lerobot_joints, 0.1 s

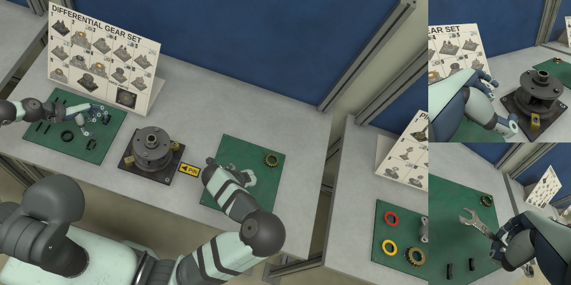R joints 152 32 24 128 63 6 30, 450 -324 993, 2 1 -100, 68 -73 0, 2, tips 13 28 90, 15 49 93, 6 36 58, -8 35 51. L joints 132 75 52 123 28 -13 -26, 454 165 1044, -13 -73 -67, -98 18 0, 39, tips 12 -4 97, 13 -75 98, 6 -36 62, -8 -34 55. Torso joints 715. Base. Camera 33 -221 2039, 45 2 -89, 31 -94 13
{"right_j1.pos": 152.0, "right_j2.pos": 32.5, "right_j3.pos": 24.3, "right_j4.pos": 127.6, "right_j5.pos": 62.9, "right_j6.pos": 6.2, "right_j7.pos": 29.9, "right_grip.pos": 3, "right_thumb_x.pos": 13.4, "right_thumb_y.pos": 27.9, "right_thumb_z.pos": 90.4, "right_index_x.pos": 15.3, "right_index_y.pos": 48.7, "right_index_z.pos": 92.7, "right_middle_x.pos": 5.6, "right_middle_y.pos": 36.5, "right_middle_z.pos": 57.9, "right_ring_x.pos": -8.3, "right_ring_y.pos": 34.5, "right_ring_z.pos": 51.0, "left_j1.pos": 131.8, "left_j2.pos": 75.4, "left_j3.pos": 51.6, "left_j4.pos": 123.3, "left_j5.pos": 27.6, "left_j6.pos": -13.4, "left_j7.pos": -25.6, "left_grip.pos": 48, "left_thumb_x.pos": 12.3, "left_thumb_y.pos": -4.0, "left_thumb_z.pos": 96.7, "left_index_x.pos": 12.6, "left_index_y.pos": -74.9, "left_index_z.pos": 97.7, "left_middle_x.pos": 5.5, "left_middle_y.pos": -36.1, "left_middle_z.pos": 62.1, "left_ring_x.pos": -8.3, "left_ring_y.pos": -33.9, "left_ring_z.pos": 55.2, "t1.pos": 714.7, "forward.pos": 0.0, "left.pos": 0.0, "turn_left.pos": 0.0}

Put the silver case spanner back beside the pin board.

{"right_j1.pos": 150.3, "right_j2.pos": 36.6, "right_j3.pos": 19.9, "right_j4.pos": 122.6, "right_j5.pos": 63.1, "right_j6.pos": 8.1, "right_j7.pos": 26.9, "right_grip.pos": 0, "right_thumb_x.pos": 13.5, "right_thumb_y.pos": 32.7, "right_thumb_z.pos": 87.9, "right_index_x.pos": 16.2, "right_index_y.pos": 43.5, "right_index_z.pos": 90.2, "right_middle_x.pos": 5.6, "right_middle_y.pos": 36.5, "right_middle_z.pos": 57.3, "right_ring_x.pos": -8.3, "right_ring_y.pos": 34.5, "right_ring_z.pos": 51.1, "left_j1.pos": 131.8, "left_j2.pos": 75.4, "left_j3.pos": 51.6, "left_j4.pos": 123.3, "left_j5.pos": 27.6, "left_j6.pos": -13.4, "left_j7.pos": -25.6, "left_grip.pos": 49, "left_thumb_x.pos": 13.1, "left_thumb_y.pos": -3.8, "left_thumb_z.pos": 97.5, "left_index_x.pos": 12.7, "left_index_y.pos": -74.5, "left_index_z.pos": 97.6, "left_middle_x.pos": 5.6, "left_middle_y.pos": -36.1, "left_middle_z.pos": 62.2, "left_ring_x.pos": -8.3, "left_ring_y.pos": -33.7, "left_ring_z.pos": 55.2, "t1.pos": 714.9, "forward.pos": 0.0, "left.pos": 0.0, "turn_left.pos": 0.0}
